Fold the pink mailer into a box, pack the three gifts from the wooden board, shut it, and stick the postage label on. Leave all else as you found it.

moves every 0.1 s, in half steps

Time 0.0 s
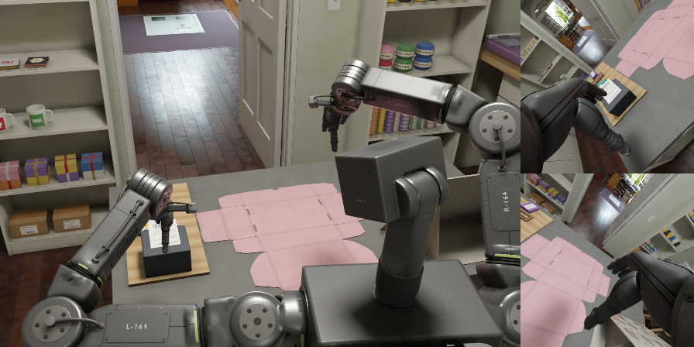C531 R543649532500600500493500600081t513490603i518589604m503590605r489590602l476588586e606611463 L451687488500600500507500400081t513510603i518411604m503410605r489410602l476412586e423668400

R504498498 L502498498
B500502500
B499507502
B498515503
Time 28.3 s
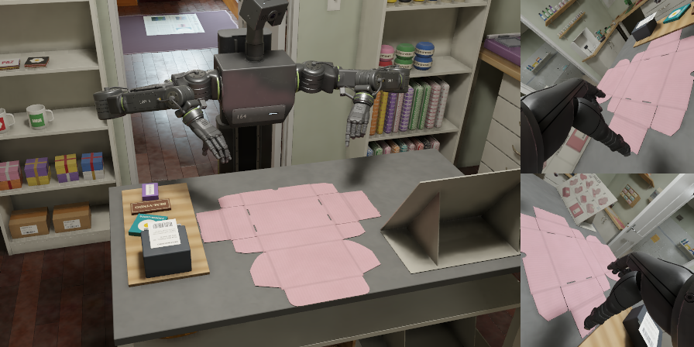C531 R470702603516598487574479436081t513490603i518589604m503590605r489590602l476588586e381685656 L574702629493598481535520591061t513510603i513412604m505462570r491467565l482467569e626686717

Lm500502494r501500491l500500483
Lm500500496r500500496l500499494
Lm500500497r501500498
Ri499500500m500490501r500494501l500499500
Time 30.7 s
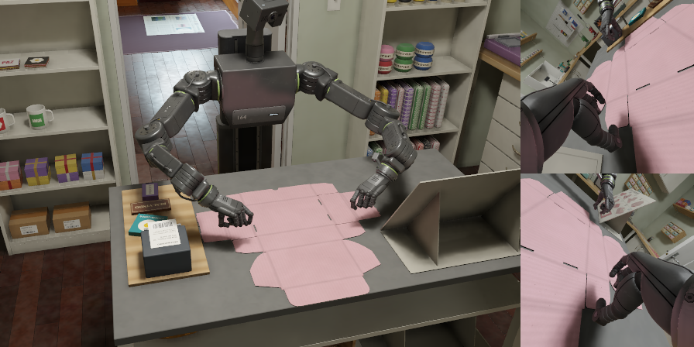C531 R487735555521598499597479488028t513512591i513567592m505536562r492534555l482533550e420701624 L578735579482598489579521558028t513488591i513433592m505463562r492466555l482467550e607703671

R522536448496480500500 L503536444498518498500
R512518477t500498500 L498518474498510498500t500502500
hold
hold
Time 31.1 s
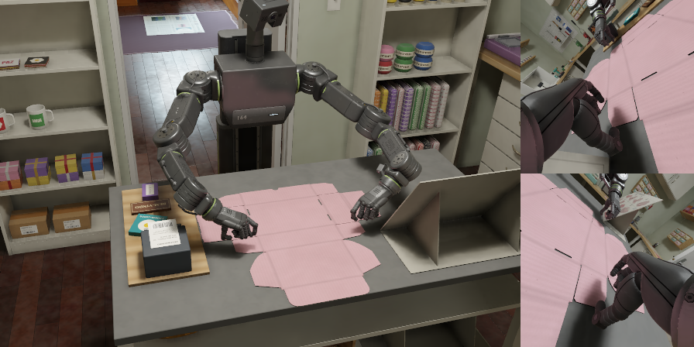C531 R490739550521598499598479495031t513509591i513569591m505536562r492534555l482533550e435700620 L578739573482598489583521552031t513491591i513431591m505463562r492466556l482467550e597702661

hold
hold
hold
L500498502
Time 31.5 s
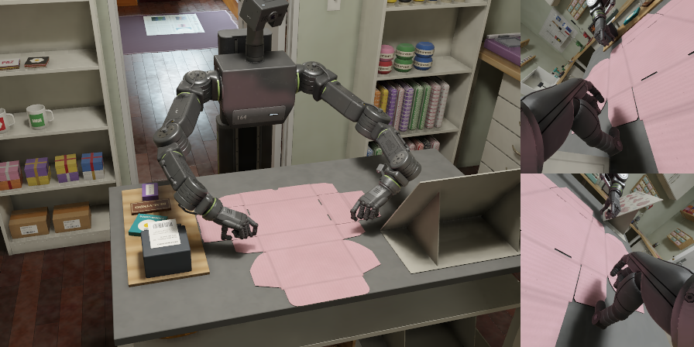C531 R490739550521598498598479494031t513509591i513569591m505536562r492534555l482533550e435700620 L578739573482598489583521553031t513491591i513431591m505463562r492466556l482467550e597702661

L500498504
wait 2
R504520504 L494522500
R506540503502500500500 L490540499
R510544505 L486544499
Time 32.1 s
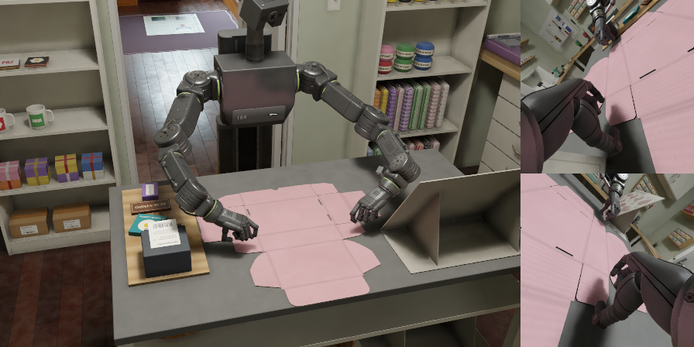C531 R490742550521598499598479494031t513509591i513569591m505536562r492534555l482533550e436701620 L577742573482598489583521552031t513491591i513431591m505463562r492466556l482467550e596703661

R510534505 L486532499
R513518509 L486518499
R513506509 L484506499
R515502509 L482502499
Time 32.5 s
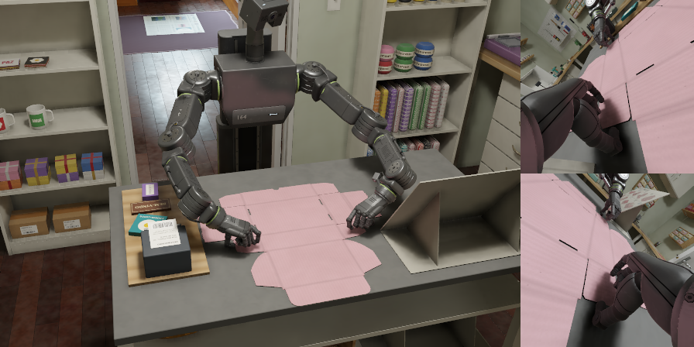C531 R492746551521598499598479494031t512509591i513569591m505536562r492534555l482533550e438703620 L575746572482598489583521553031t512491591i513431591m505463562r492466556l482467550e594705660

R517502507 L484502497
R514500505 L488500499
R510500505t502501499
R508498505t503503499 L492498501t502497499
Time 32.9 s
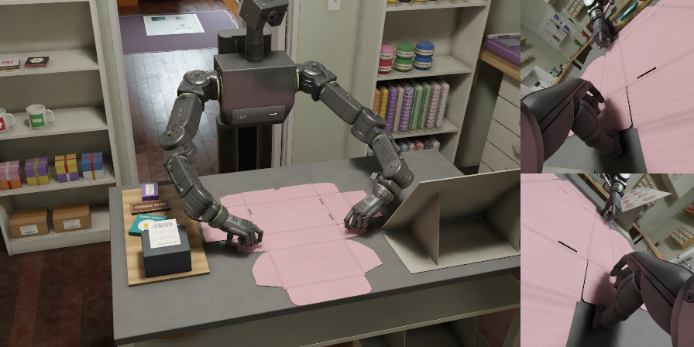C531 R493746551520598499598480494034t511506591i513569591m505536562r492534555l482533550e439703620 L574746572483598489583520552034t511493591i513431591m505463562r492466556l482467550e593705660

R508494505 L494496500
R508490505t503504499 L492490501t503496499
R510486505t503505499 L490486501t503495499
R511480507 L488480501
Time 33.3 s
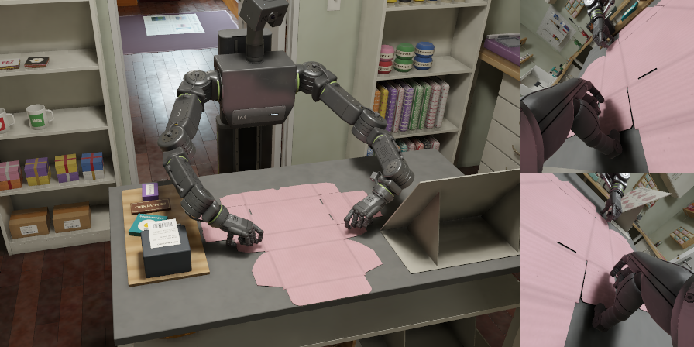C531 R493745551520598499598480494034t512506592i513569591m505536562r492534555l482533550e438703620 L574745572483598489583520553034t512494592i513431591m505463562r492466556l482467550e594705660

R513474509t503506498 L486474501t503494498
R515468509t503507497 L482468499t503493497
R519468509500502498500t504508497 L480468498
R519476509t504508496 L482478497t504492496
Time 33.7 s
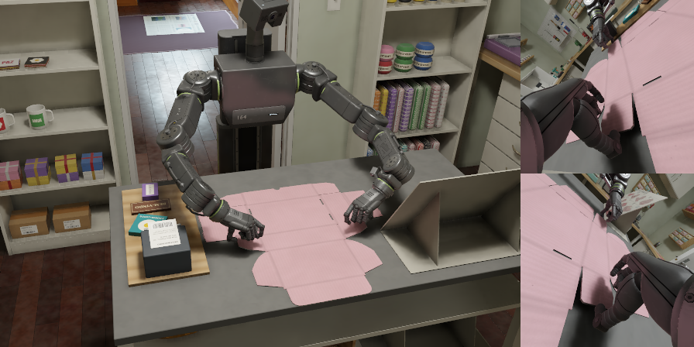C531 R494740551520598499598480494034t511506592i513569591m505536562r492534555l482533550e437701620 L573740572483598489583520552034t511494592i513431591m505463562r492466556l482467550e595703660

Rt505509496 Lt504492496
Rt505508496 Lt504492496
R514504505
Rt506506497 L484504497t504494497
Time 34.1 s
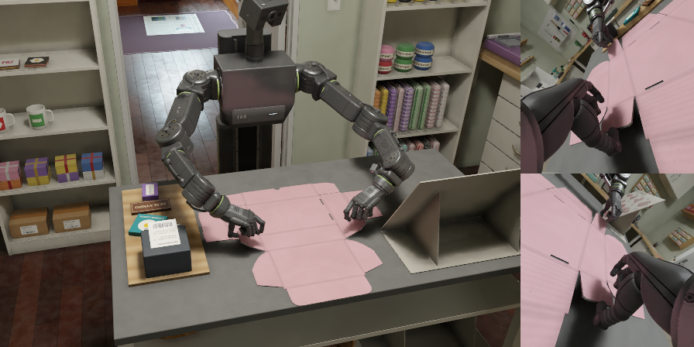C531 R494738552520598499598480494031t511510591i513569591m505536562r492534555l482533550e437700620 L573738572483598489583520552031t512491591i513431591m505463562r492466556l482467550e594702660

L484506497
Lt505494497
Rt506505497
R517504507 L484504497t505495497
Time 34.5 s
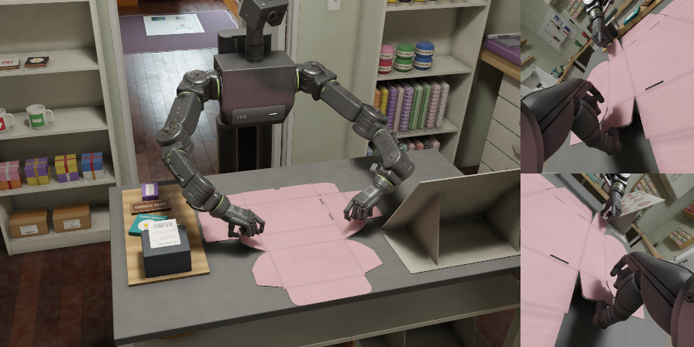C531 R494738551520598499598480494030t512510591i513569591m505536562r492534555l482533550e437700620 L573738572483598489583520552030t512490591i513431591m505463562r492466556l482467550e594702660

R519494507 L480494496
R523486508 L476484496t505496498
R527484508 L473482494t505496498
R529488510t506502498 L471486494t505497498
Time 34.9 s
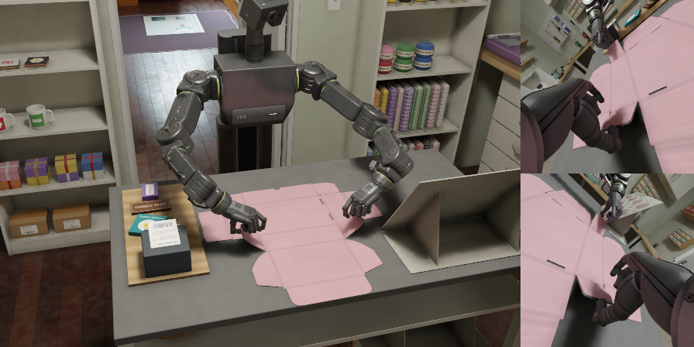C531 R496734552520598499598480494027t513513590i513569591m505536562r492534555l482533550e437699619 L571735571483598489583520552028t512488590i513431591m505463562r492466556l482467550e594701659

R533494511 L467492493
R541498513t505499499 L459498491t505500499
R549504516t505497499 L449502488t505501499
R558510517t505496500 L441510485t505503500
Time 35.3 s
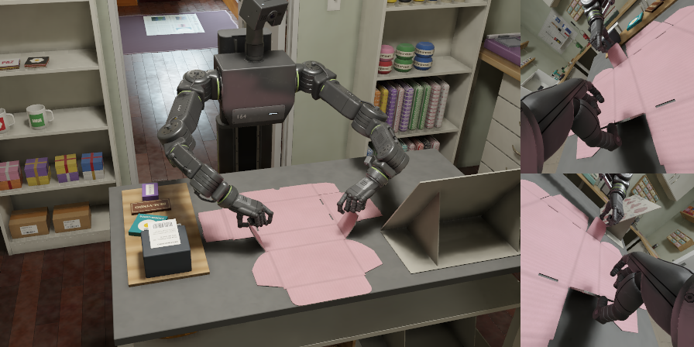C531 R501730553520598499598480494025t513516589i513569591m505536562r492534555l482533550e439698619 L566730570483598489583520552025t513485589i513431591m505463562r492466556l482467550e593699658

R564518517t505494501e522508498 L434518481t505505500
R568530517t506492501e526510500 L432530479t505507501e477512488
R570542516t507489501 L432542479t505510502
R567548515t505489501 L436540477t503509501
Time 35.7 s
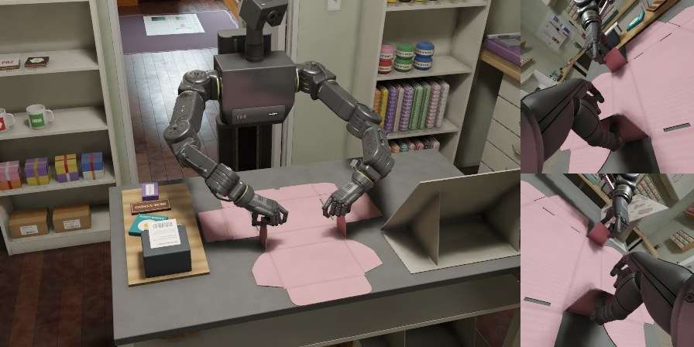C531 R512734556520598500598480494030t517511591i513569591m505536562r492534555l482533550e443699619 L555734567483598490583520553029t517489590i513431591m505463562r492466556l482467550e588700655

R556532520t501493499 L443530489t500506500
R542536523 L454536498
R529546516t499498499 L466546499t498502499
R521542508t499500498 L478542496t498500499
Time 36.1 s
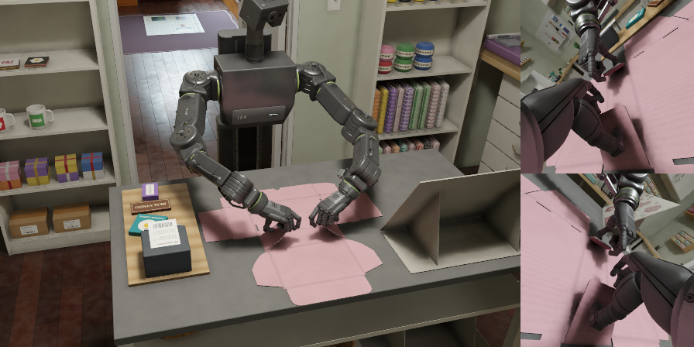C531 R520740558521598499598479494036t518505591i513569591m505537562r492534555l482533550e448702619 L547740565483598489583521552035t516494591i513431591m505463562r492466556l482467550e584703653

R510528503t498501498 L488528499t497500499
Rt497502498 Lt498499499
R500502504t496501498 L498502504t498499499
Rt497501498 Lt498498499
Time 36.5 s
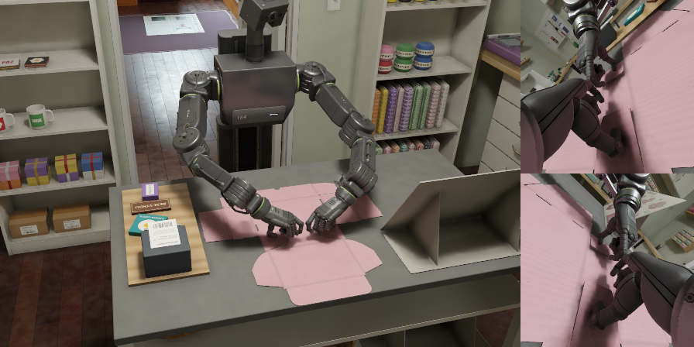C531 R522743558521598499598479494033t514508591i513569591m505537562r492534555l482533550e449704620 L545743565482598489583521552033t513493591i513431591m505463562r492466556l482467550e582705653

Rt498500498
R496492502t499500499 L500492502t499499499
R494470502 L504470504
R486448501t499499499 L511448507
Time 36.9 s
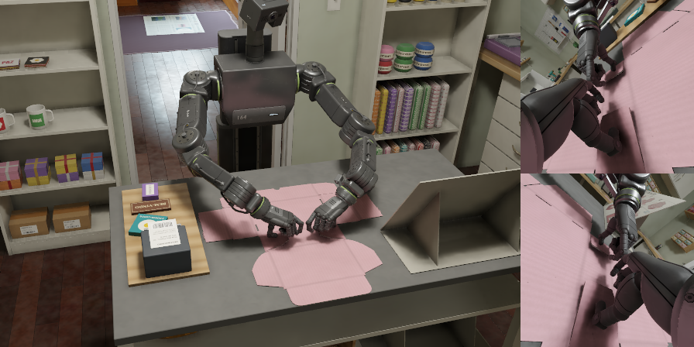C531 R522742558521598499598479494031t512509591i513569591m505537562r492534555l482533550e449703619 L546742564482598489583521553031t512491591i513431591m505463562r492466556l482467550e583704653

R478432498 L521432510
R467430495 L531430514
R457434491t501500500 L541436515t501500500
R451440490 L549442516e525468510
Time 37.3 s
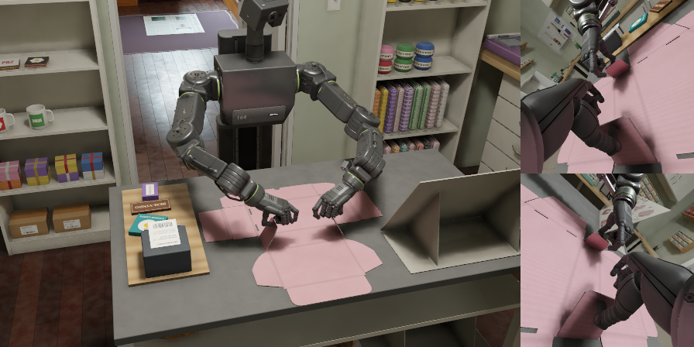C531 R517731557521598499598479494031t512509591i513569591m505537562r492534555l482533550e444698619 L551731566483598489583521553031t512491591i513431591m505463562r492466556l482467550e587700654

R445444488 L552444518
R451452490 L547450516
R467468495 L531468512
hold
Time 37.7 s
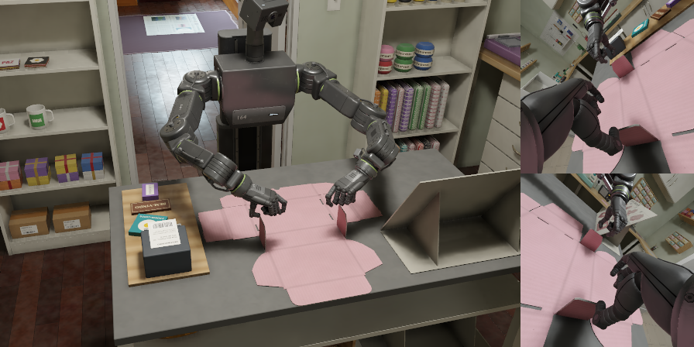C531 R509722555521598499598479494031t513509591i513569591m505537562r492534555l482533550e440694618 L559722568482598489582521553031t513491591i513431591m505463562r492466556l482467550e592695656

hold
hold
R498500504
hold
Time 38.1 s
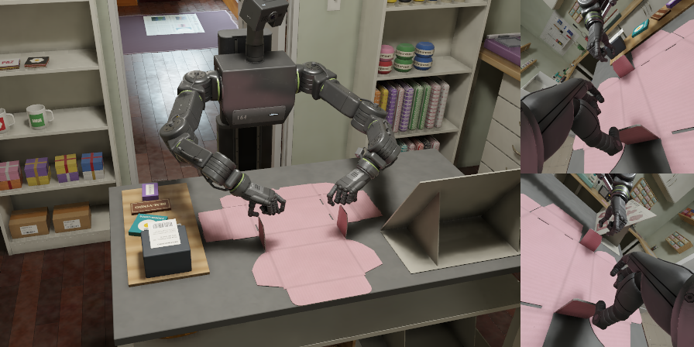C531 R508722555521598499598479494031t513509591i513569591m505537562r492534555l482533550e440694618 L559722568482598489583521553031t513491591i513431591m505463562r492466556l482467550e592695656

hold
hold
Re506492498
R500492502e506484500 L498492504e496492496
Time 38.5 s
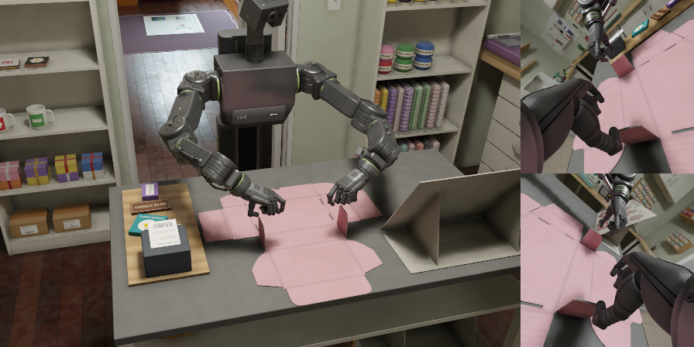C531 R508722555521598499598479494031t513509591i513569591m505537562r492534555l482533550e440694618 L559722568482598489583521553031t513491591i513431591m505463562r492466556l482467550e592695656

R498478502e506474500 L498480504e498480498
R498462504e508464499 L498462504e498466498
R498448504e508456499 L500448504e496456496
R498448504e510456499 L500448504e494456497
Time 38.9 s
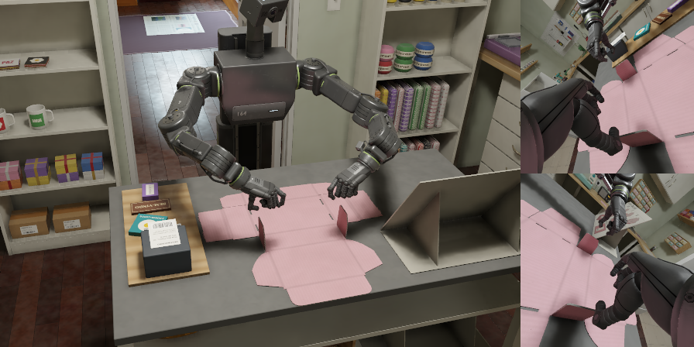C531 R508715555521598499598479494031t513509591i513569591m505537562r492534555l482533550e440688618 L559716568482598489583521553031t513491591i513431591m505463562r492466556l482467550e592690656

R498452504e510454499 L500450504e494456497
R500452504e510452499 L498450502e494452497
R500456504e508454499 L498456502e494456497
R500454504e508456499 L498456502e494456497
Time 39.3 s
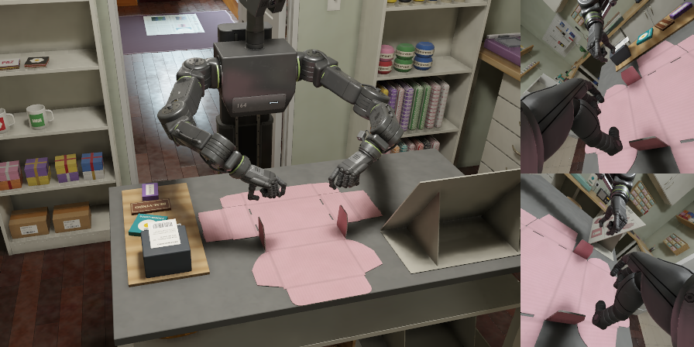C531 R508707555521598499598479494031t513509591i513569591m505537562r492534555l482533550e440680618 L559708568482598489582521553031t513491591i513431591m505463562r492466556l482467550e592682656

R498458504e508460499 L498458504e494460497
R498456504e510456499 L498456504e496456496
R498452504e510452499 L498452504e496454496
R500454504e510454499 L500454504e494454497
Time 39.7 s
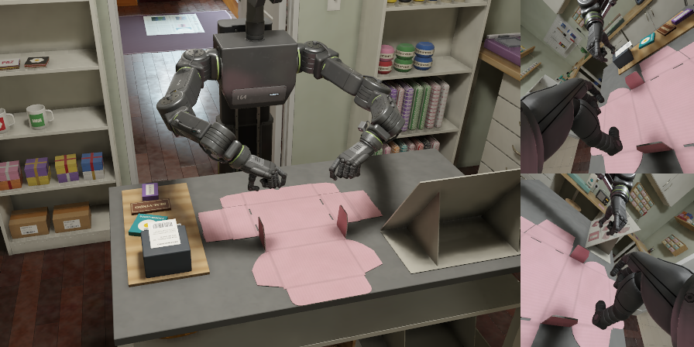C531 R508700555521598499598479494031t513509591i513569591m505537562r492534555l482533550e440673618 L559700568482598489582521553031t513491591i513431591m505463562r492466556l482467550e592675656

R498460504e510456499 L500460504e494456497
R500476504e508472501 L500476502e492468497
Re508484499
L498498502
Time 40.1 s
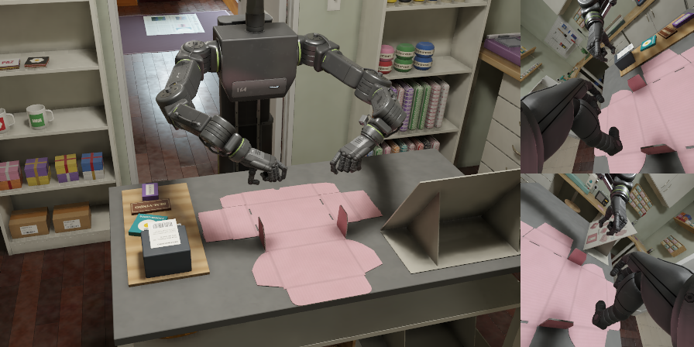C531 R508696555521598499598479494031t513509591i513569591m505537562r492534555l482533550e440667618 L559696568482598489583521553031t513491591i513431591m505463562r492466556l482467550e592669656

hold
L498496504
R498496504
hold
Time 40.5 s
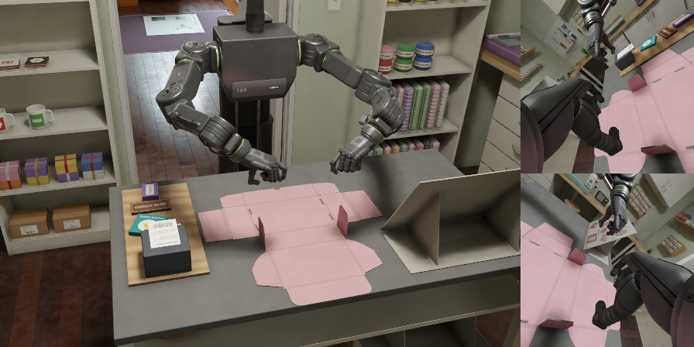C531 R508696555521598499598479494031t513509591i513569591m505537562r492534555l482533550e440667618 L559696568482598489583521553031t513491591i513431591m505463562r492466556l482467550e592669656

B500505500
B499517500
B499531501
B498544501
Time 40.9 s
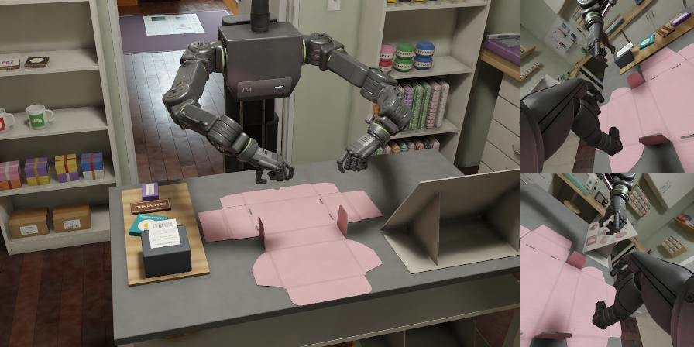C531 R516696557522598499597478494031t513509591i513569591m505537562r492534555l482533550e447667620 L567696570483598489583520553031t513491591i513431591m505463562r492466556l482467550e599669658

B498553501
B498556501
B498554501
B498548501
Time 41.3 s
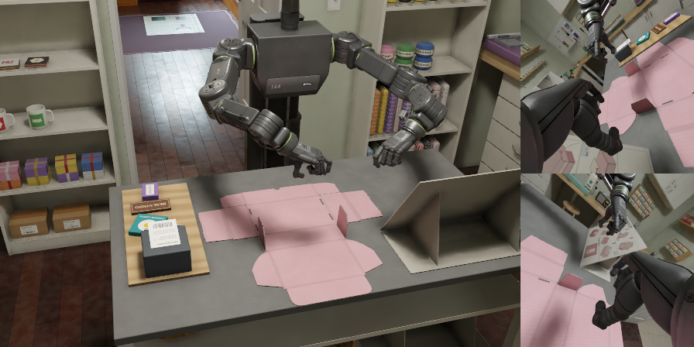C531 R541696564521598499598479494031t513509591i513569591m505537562r492534555l482533550e469667626 L592696578482598489582521553031t513491591i513431591m505463562r492466556l482467550e621669665

B499538501
B499524501
hold
hold
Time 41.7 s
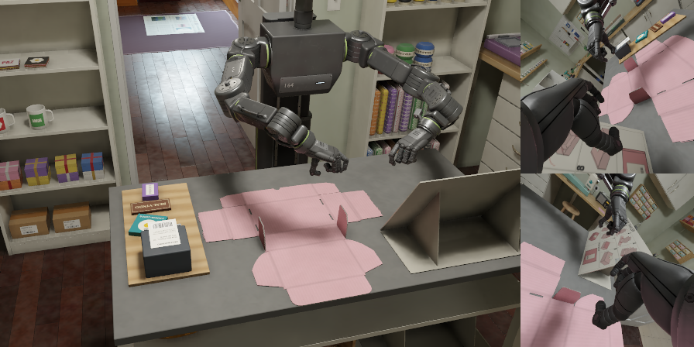C531 R550696567521598499598479494031t513509591i513569591m505537562r492534555l482533550e480667629 L601696580482598489582521553031t513491591i513431591m505463562r492466556l482467550e632669668

B500500500
Rt500500501i500501502m500500501
Rt501496507i500506509m499501512r500500503l501500501
Rt501490512i502513513m499511529r499503524l501498514
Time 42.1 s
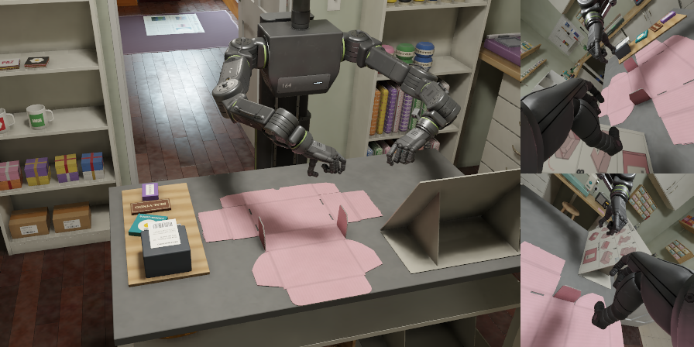C531 R549696566521598499598479494036t513507595i512574598m505536569r492533557l482533551e480667629 L600696580482598489582521553031t513491591i513431591m505463562r492466556l482467550e632669668

Rt499484511i503516510m498536539r498526544l499510533
Rt500486506i505512504m499546530r498547542l494537538
Rt500491501i502505500m499538514r499547524l493555522
Rt500496500i502501500m500521502r499534504l494545503
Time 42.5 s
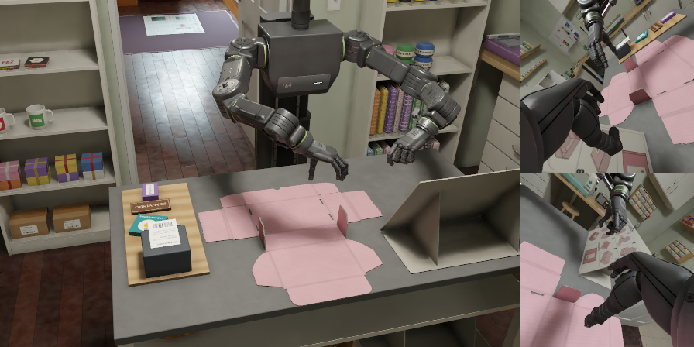C531 R549696566521598499598479494081t513491604i517589604m503582606r490578604l476575592e480667629 L600696580482598489582521553031t513491591i513431591m505463562r492466556l482467550e632669669

Rm500511500r500517498l500520495
Rl501507496
R500500504t500505501i501499501m500499500r500501499l501498501 L500500506
R506512505494492504500t500511501i500493501m500491499r500493500l500493503 L511506537500496500500
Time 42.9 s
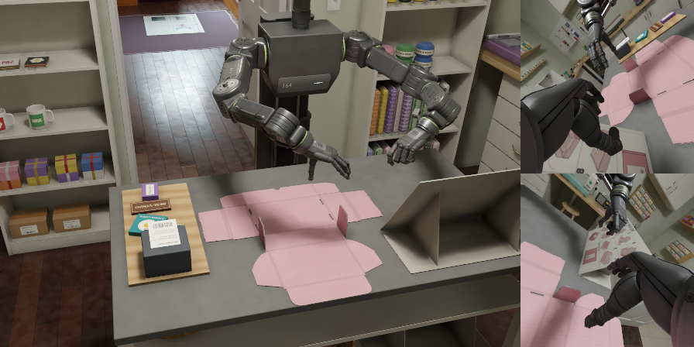C531 R549696566521598499598479494081t513493604i518588605m503587606r489589602l477583589e480667629 L600696580482598489582521553031t513491591i513431591m505463562r492466556l482467550e632669669

R515526509491484509500t500516501i500488501m500489500r500488500l500489504 L522514576500494500500
R525536514485476513500t500513500i500487500m500489500r500489500l500489503 L533520612500490500500
R529540516483472515500t500512500i500489500m500488500r500489500l500489501 L538522627500490500500
R527544516483472515500t500507500i500489500m500488500r500489500l500496500 L539522631500490500500
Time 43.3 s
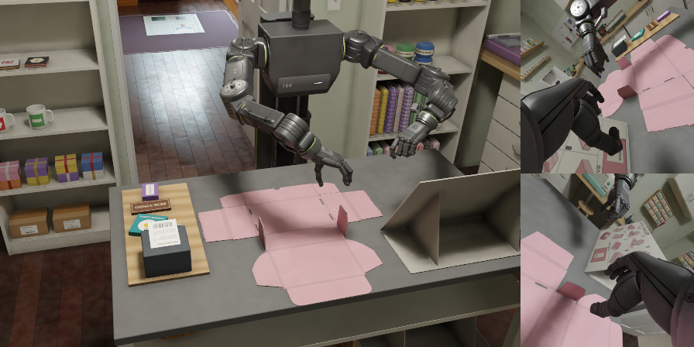C531 R553703568514599493599487510051t513509604i518572605m503572605r489574602l477568592e485668629 L606700598484598487579521558031t513491591i513431591m505463562r492466556l482467550e647674684

R525544514483472515500t500508500i500489500m500488500r500489500l500497499 L537522629502490502500e576506624
R525546512483472515500i500495500m500495500r500495500l500497500 L536522627502490502500
R525544512483472513500i500496500m500496500r500495500l500497500 L536524627502490502500
R525544514483472515500t500505499i500497499 L536524627502490500500
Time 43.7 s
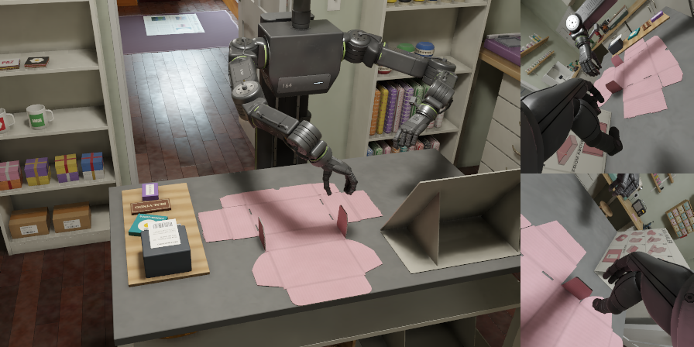C531 R557711569507599486596497527036t513515604i518564605m503564605r490565602l477565592e494669630 L613704620485598486575521563031t513491591i513431591m505463562r492466556l482467550e660675706

R523544514483472515500t500499500i500499500r500499500 L536522627502490500500
R523544514483472515500t500504500i500497500m500498500r500498500 L536522627502490500500
R521544512483474513500t500499501i500500501m500499500 L536522623502490500500
R517530511487480509500 L526516592
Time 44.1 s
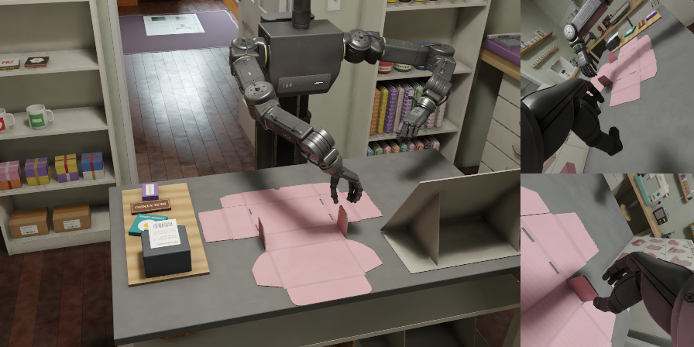C531 R562719570501597477590509543032t513517605i517562606m503562605r490563602l477565592e503670631 L620708641486598485571521568031t513491591i513431591m505463562r492466556l482467550e665669730

R507516507i500501500m500501500 L512508551
hold
hold
hold
